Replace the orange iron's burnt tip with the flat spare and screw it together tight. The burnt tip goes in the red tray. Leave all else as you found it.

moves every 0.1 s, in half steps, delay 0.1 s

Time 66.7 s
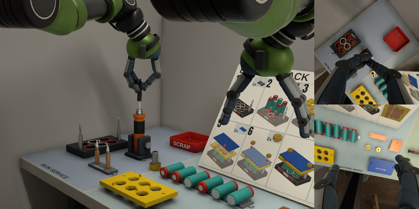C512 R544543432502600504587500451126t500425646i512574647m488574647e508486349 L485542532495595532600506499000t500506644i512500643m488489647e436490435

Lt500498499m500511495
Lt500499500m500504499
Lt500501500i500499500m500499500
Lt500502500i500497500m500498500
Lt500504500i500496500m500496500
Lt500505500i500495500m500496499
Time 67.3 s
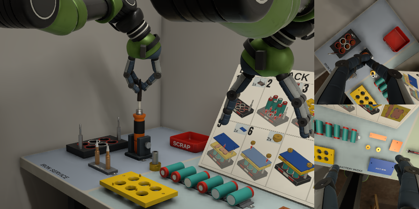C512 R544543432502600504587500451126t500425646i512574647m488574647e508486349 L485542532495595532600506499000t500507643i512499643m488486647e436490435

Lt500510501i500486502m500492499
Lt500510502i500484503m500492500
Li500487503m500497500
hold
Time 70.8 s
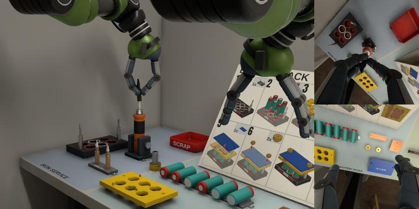C512 R544543432502600504587500451126t500425646i512574647m488574647e508486349 L484545532491600500600509499000t500508645i512495645m488492646e441483451

hold
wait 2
Lt500494497i500503498m500503498
Lt500501499i500496500m500496500
Lt500510501i500489501m500489501
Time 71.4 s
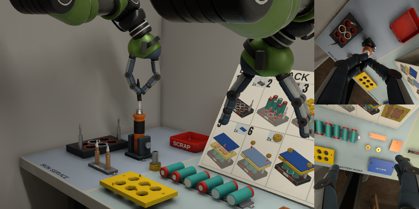C512 R544543432502600504587500451126t500425646i512574647m488574647e508486349 L484545533491600500600509499000t500508644i512495646m488495645e441483451

Lt500512501i500486501m500487501
Lt500512501i500486501m500486501
Lt500506501i500492501
Lt500502500i500497500m500497500
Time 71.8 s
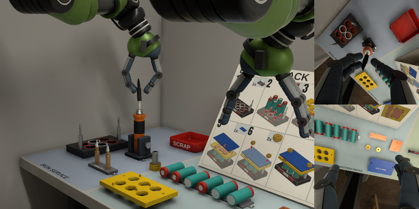C512 R544543432503600504587500451126t500425646i512574647m488574647e508486349 L484544533491600500600509500018t500518645i512483646m488484646e441483451

hold
Li500501500
hold
L499498494502500499500
L499498494508500498500
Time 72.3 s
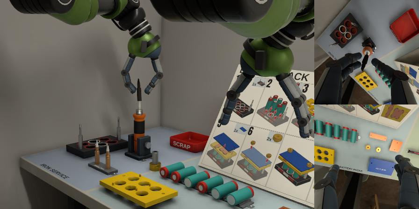C512 R544543432502600504587500451126t500425646i512574647m488574647e508486349 L484544533491600500600509499023t500520645i512481647m488480646e441483451

L499500494520502499500
L499502494532502498500
L497502490541502498500
L497504490546502498500
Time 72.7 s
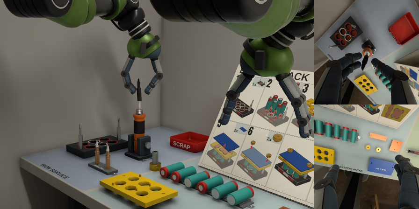C512 R544543432502600504587500451126t500425646i512574647m488574647e508486349 L484544532492599509600508500022t500520645i512481647m488480646e439485447

L497504488547502497500
L497506490549502496500
L497506490549502496500
L496506493549502496500
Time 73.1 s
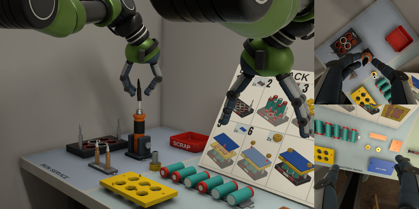C512 R544543432502600504587500451126t500425646i512574647m488574647e508486349 L484545532494593535600506500022t500520645i512481647m488480646e435490433

L496506491549502496500
L498508492549502496500
L497508490549502496500
L498508492549502496500
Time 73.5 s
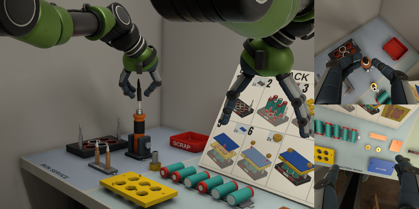C512 R544543432502600504587500451126t500425646i512574647m488574647e508486349 L483546532496582557600504501022t500520645i512481647m488480646e430493420

L498506492549502496500
L498506492549502496500
L497504495546502498500
L497502495539502499500
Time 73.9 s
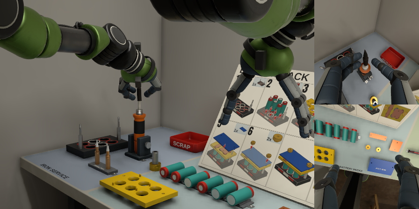C512 R544543432502600504587500451126t500425646i512574647m488574647e508486349 L484547531499560580600501500022t500520645i512481647m488480646e426493412

L497500495534502497500
L496500495528500498500
L496500497523500498500
L496500497518500500500
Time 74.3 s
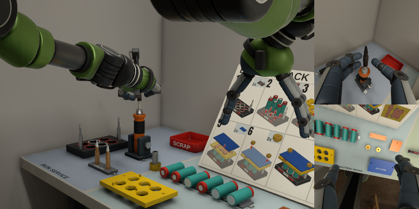C512 R544543432502600504587500451126t500425646i512574647m488574647e508486349 L483548531501542591600500499022t500520645i512481647m488480646e425493410

L496500497
L497498499507500501500
hold
hold
